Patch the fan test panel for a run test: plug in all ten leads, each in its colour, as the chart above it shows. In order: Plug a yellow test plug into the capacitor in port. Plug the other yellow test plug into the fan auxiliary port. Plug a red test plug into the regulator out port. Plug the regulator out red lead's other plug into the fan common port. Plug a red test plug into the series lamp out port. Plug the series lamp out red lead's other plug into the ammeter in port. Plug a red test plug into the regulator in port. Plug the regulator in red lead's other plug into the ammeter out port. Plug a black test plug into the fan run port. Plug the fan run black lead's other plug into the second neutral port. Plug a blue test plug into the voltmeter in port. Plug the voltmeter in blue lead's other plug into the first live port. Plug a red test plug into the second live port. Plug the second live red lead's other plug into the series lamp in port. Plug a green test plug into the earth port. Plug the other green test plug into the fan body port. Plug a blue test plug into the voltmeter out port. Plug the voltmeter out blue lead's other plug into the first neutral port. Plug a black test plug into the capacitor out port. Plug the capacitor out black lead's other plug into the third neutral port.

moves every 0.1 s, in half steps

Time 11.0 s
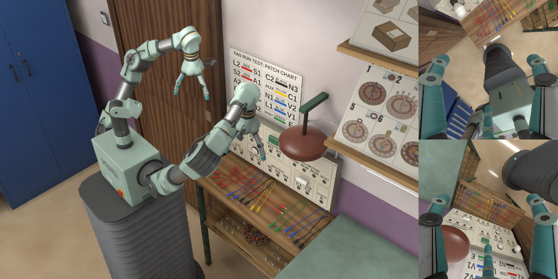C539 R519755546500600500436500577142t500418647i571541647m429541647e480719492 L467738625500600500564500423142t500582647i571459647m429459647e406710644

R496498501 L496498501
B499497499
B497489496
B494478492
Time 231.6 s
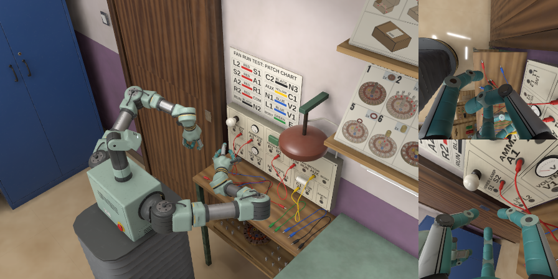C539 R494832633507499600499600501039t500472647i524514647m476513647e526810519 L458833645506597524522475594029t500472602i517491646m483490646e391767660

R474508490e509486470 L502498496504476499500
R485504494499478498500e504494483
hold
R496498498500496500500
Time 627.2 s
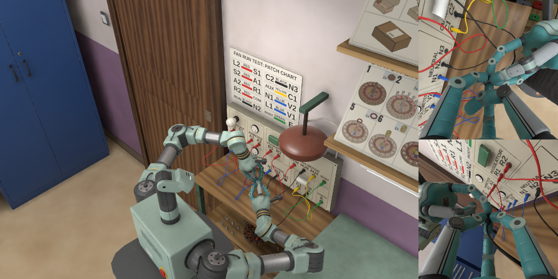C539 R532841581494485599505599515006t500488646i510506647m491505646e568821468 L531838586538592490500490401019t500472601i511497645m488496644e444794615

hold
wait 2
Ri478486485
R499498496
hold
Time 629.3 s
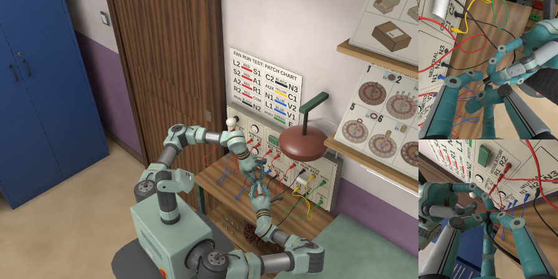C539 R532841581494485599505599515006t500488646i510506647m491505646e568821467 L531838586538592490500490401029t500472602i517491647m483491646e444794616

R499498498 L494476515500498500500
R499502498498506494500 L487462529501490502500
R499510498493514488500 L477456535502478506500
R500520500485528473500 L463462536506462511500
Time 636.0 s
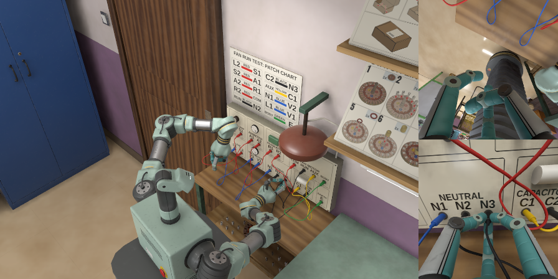C539 R563868608573500569558554439006t500489646i509506647m491505646e536832508 L485833606474597497596526512029t500471602i517491647m483491646e430781617

Rt500489499i507503497m493504498
R497496497t500481500i522512500m478513500
Rt500474501i525514501m475515501
Rt500482501m481511502
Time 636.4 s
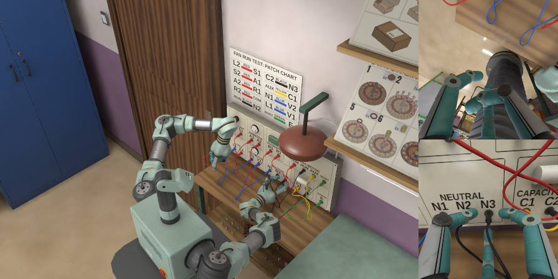C539 R563868608573500569558554439051t500466646i529517647m471517646e536832508 L485833606475597497596526512029t500472602i517491647m483491646e430781617

Rt500492500i508504500m492505500
Rm498501500
Ri500499500
hold
R500496497
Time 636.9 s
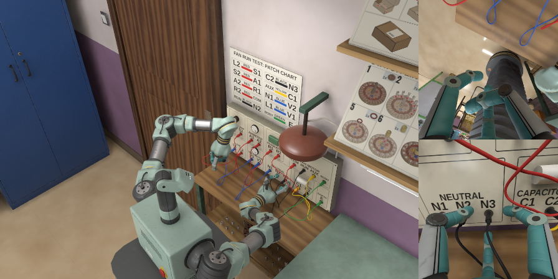C539 R563868608573500569558554439060t500462646i533519646m467519646e535832508 L485833606474597497596526512029t500471602i517491647m483491646e430781617

hold
hold
R496496493
R489496486
R473494470
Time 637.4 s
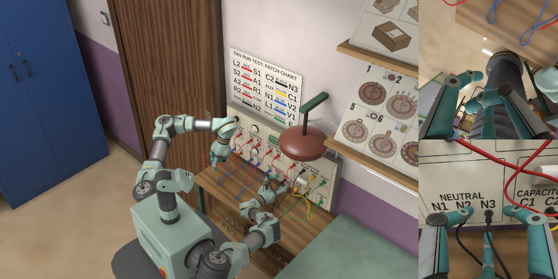C539 R563868608573500569558554439060t500462646i533519646m467519646e536832508 L485833606474597497596526512029t500471602i517491647m483491646e430781617

R455492455
R431490432e527518467
R413486414
R394480398503500500500
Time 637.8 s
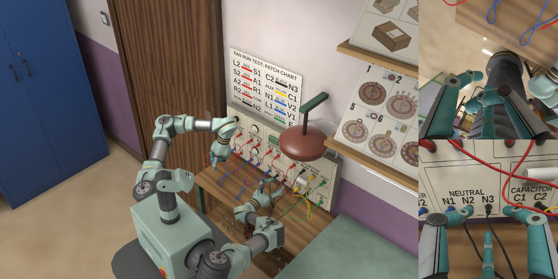C539 R554867600573500569558554439060t500462646i533519646m467519646e540834503 L485833606474597497596526512029t500472602i517491647m483491646e430781617

R386476387506496501500
R387466386515486508500
R399454391527474517500
R422438403538460531500e561498423
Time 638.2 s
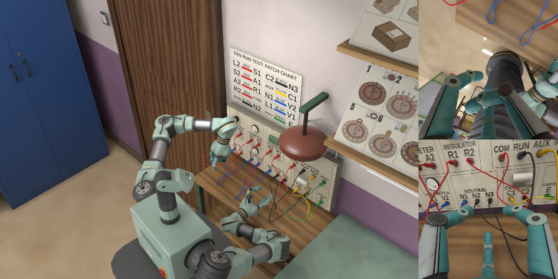C539 R538864584569499573559559445060t500462646i533519646m467519646e544842493 L485833606475597497596526512029t500471602i517491647m483491646e430781617

R443424415547448544500
R461412428548438554500
R473402439544434562500
R484394446535436567500
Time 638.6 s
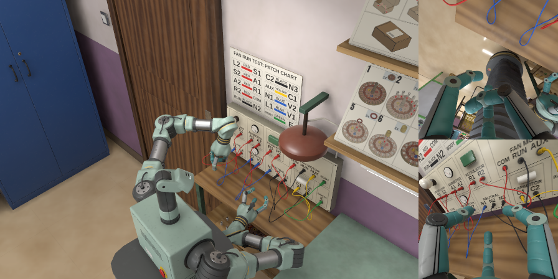C539 R530852573547495588552582477060t500462646i533519646m467519646e557836481 L485833606474597497596526512029t500471602i517491647m483491646e430781617

R490390454527438571500e588376412
R494388458519446573500
R495394463512452571500
R494410468506466560500
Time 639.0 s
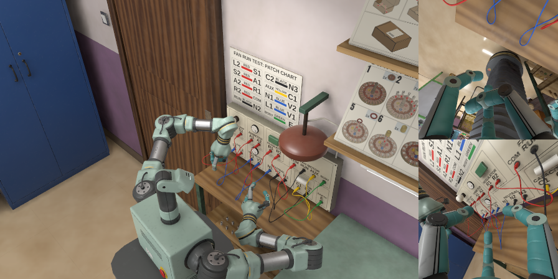C539 R528837568521496598522598499060t500462646i533519646m467519646e569819469 L485833606474597497596526512029t500471602i517491647m483491646e430781617

R495430475501476548500
R496456483500486531500
hold
hold
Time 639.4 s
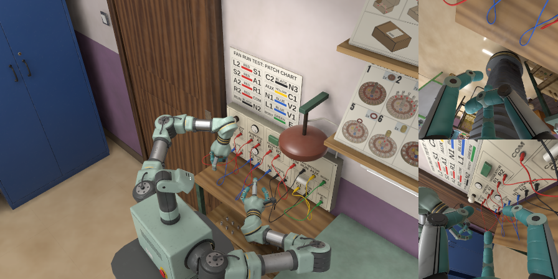C539 R528828565511500599501600500060t500462646i533519646m467519646e572811462 L485833606474597497596526512029t500471602i517491647m483491646e430781617

hold
R499496498
R499496498500500500500
hold
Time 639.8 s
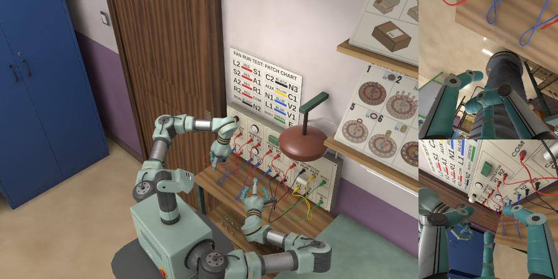C539 R528828565511500599500600500060t500462646i533519646m467519646e572811461 L485833606474597497596526512029t500472602i517491647m483491646e430781617

hold
hold
hold
hold
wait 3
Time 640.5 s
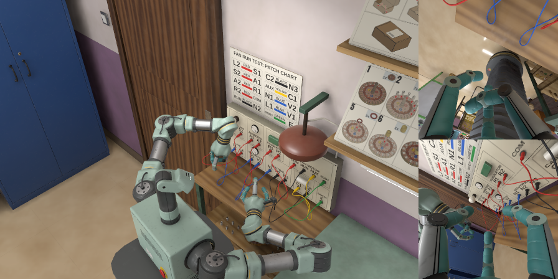C539 R528828565511500599500600500060t500462646i533519646m467519646e572811461 L485833606474597497596526512029t500471602i517491647m483491646e430781617

hold
hold
hold
hold
hold
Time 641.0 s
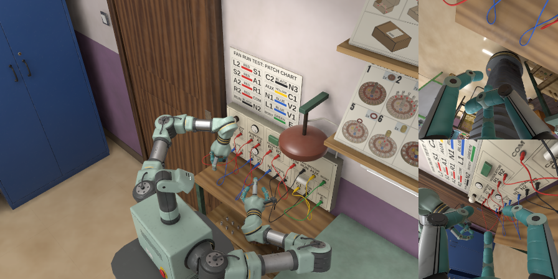C539 R528828565511500599500600500060t500462646i533519646m467519646e572811461 L485833606474597497596526512029t500471602i517491647m483491646e430781617

done
